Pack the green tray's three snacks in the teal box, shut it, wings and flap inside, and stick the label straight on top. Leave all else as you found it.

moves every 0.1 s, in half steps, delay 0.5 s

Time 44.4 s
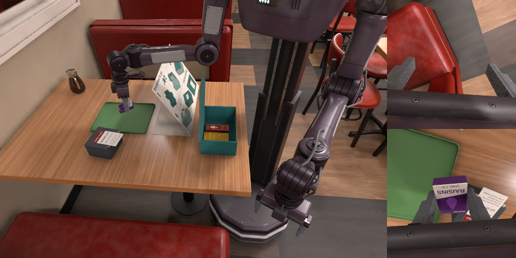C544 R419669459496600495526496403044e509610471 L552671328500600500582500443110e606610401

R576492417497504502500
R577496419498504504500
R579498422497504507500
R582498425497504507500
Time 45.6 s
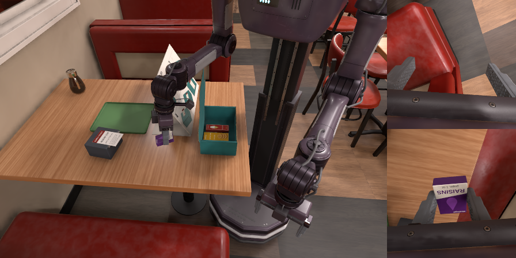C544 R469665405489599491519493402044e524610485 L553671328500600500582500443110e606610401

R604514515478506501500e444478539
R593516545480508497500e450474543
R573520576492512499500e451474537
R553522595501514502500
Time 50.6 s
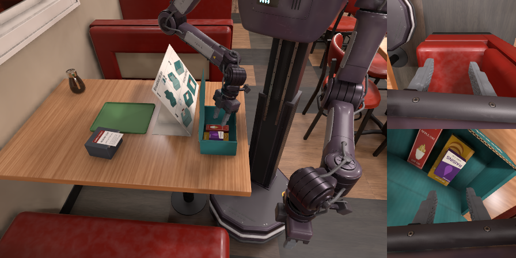C544 R519678443475597494554509416044e475591499 L555663315500600500470500405054e600607389

hold
hold
hold
hold
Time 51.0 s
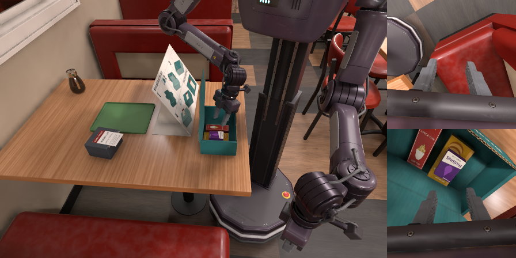C544 R519678443475597494554509416044e475591499 L555661312500600500437500422045e598606385

L502498503
hold
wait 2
B499500498
B497502491
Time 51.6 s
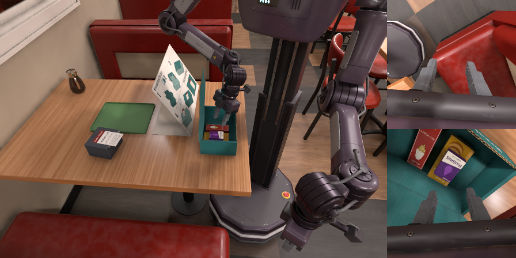C544 R519678443475597494554509416044e475591499 L555660312500600501436500423045e597606385

B494504481
B490506472
B487507463
B484509454
B482511446
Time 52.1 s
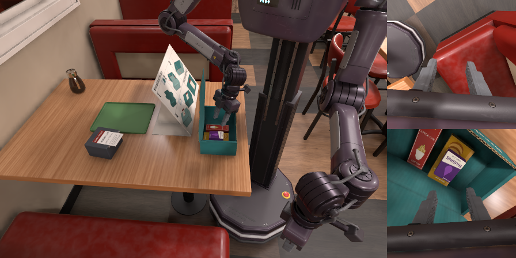C544 R519678444475597494554509416044e475591500 L555660312500600501436500423045e597606385

B480512439
B478513433
B476515428
B474516425
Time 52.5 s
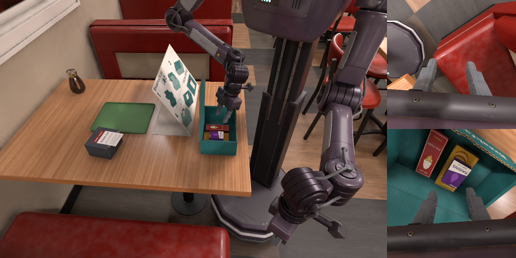C544 R523678450475597496547509412044e483591509 L548660316500600501430500429045e596606386

B474516422
R504498499 B473517420
B473517420
B474517421
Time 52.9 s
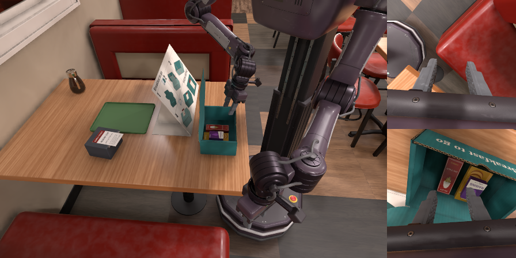C544 R532678464474597501530509405044e504591529 L532660327500600501418500443045e592606387

B475516424
B476515428
B477514432
B479513437
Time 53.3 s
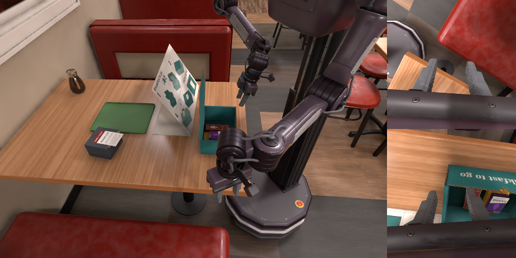C544 R548678478475597507507509401044e536591549 L516660346500600500407500464045e588606389

B481511444
B484509452
B487508460
B490506469
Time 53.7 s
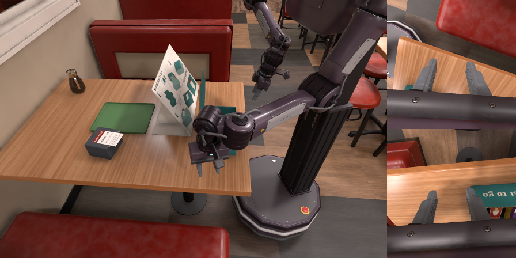C544 R566678488477597512483509402044e571591560 L504660367500600500401500486045e584606393

B493504478
B496502488
hold
hold
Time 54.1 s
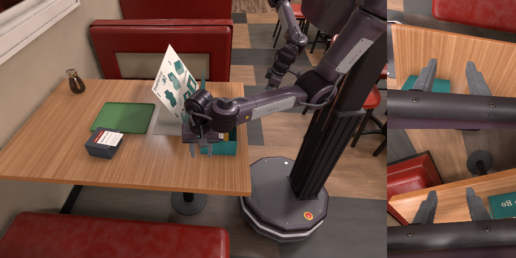C544 R582678493480597516466509406044e598591563 L499660384500600500400500504045e582606396

R461498476500478497500 L501498512 B500500500
R422494452501456494500 L499498523
R407492448501446492500 L498498526
R403492453502440489500 L498498526500498500500
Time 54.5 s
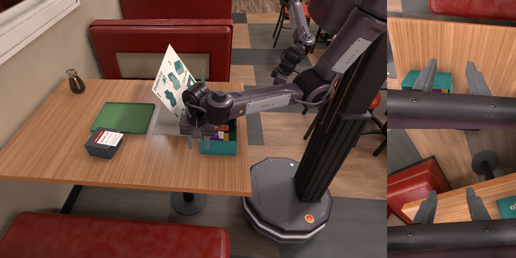C544 R588678494481597518460509409044e610591562 L498660391500600500401500511045e582606397

R404492468503438490500 L498500526
R400490483501436492500 L498500526
R398488508500438490500 L498498526
R403488532502438489500 L498498526
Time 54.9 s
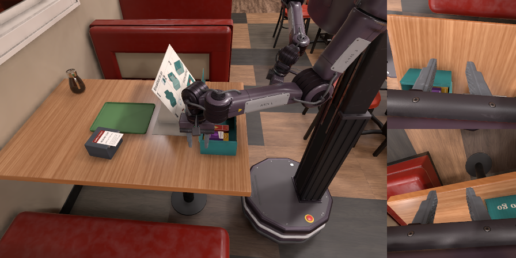C544 R579677489481597515475510404044e613593560 L497660394501600500401500511045e582606398

R410486549503438490500 L502498516
R415482560501438492500
R417478563501438492500 L503498500498498501500
R419476562501438492500
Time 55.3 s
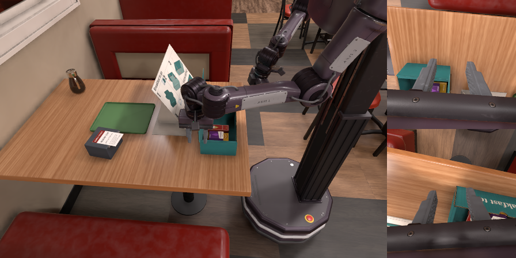C544 R554676482484598507528511405044e625604540 L496660400501600500401501510045e581605399

R416468554503438490500
R414462544503436490500 L502500499
R411454534503436490500
R419452523501442492500
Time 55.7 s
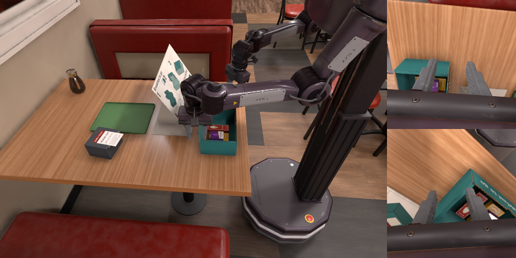C544 R534673493490599501569508428044e621610521 L496660403501600500401500510045e581605399

R449466511502464496500
hold
R504496502
hold
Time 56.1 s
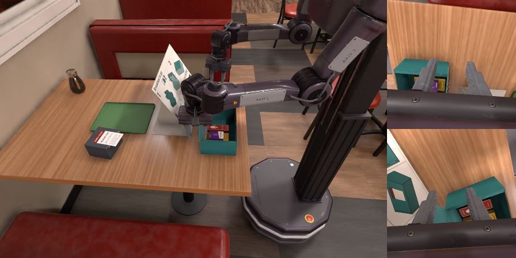C544 R518667503496600499593503463044e605611511 L496660403500600499400500509045e581605399

hold
hold
R498500501 L499498498
R500500503 L499498498
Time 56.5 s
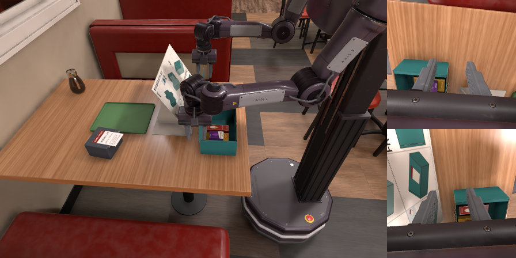C544 R506661506501600500600499491044e590607507 L496661403500600499400500509045e582606399

hold
hold
hold
R502504472500500500486 L508506529501500502486
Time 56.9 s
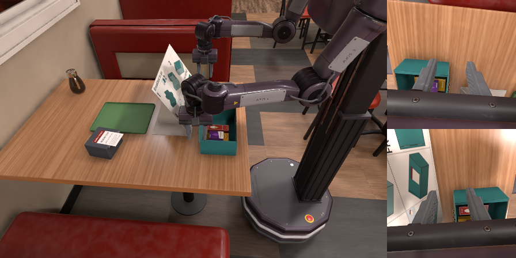C544 R506660506500600500600500490044e590607507 L496661403500600500400500509045e582606399

R499510447500500500478 L511512554503502500478
R499512447 L509512555
R500510458 L506508543
R501504477 L506504525
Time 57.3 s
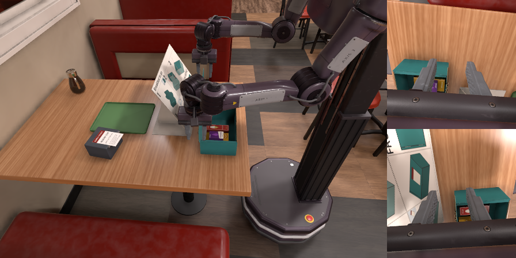C544 R506661506500600500600500490044e590607507 L496660403500600499400500509045e581605399

hold
hold
R504498499500500500478 L502498499500500500478
hold
